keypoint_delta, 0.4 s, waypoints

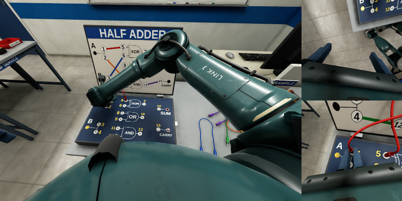R -242 454 398, -23 75 62, 94 2 33, 11. L -402 260 131, 1 100 1, 87 0 -50, 110. Base. Head -17 50. Camera 534, 0 77 64, 100 0 0

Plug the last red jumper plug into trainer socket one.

R499514501511501502491500495 B500500500 E501500
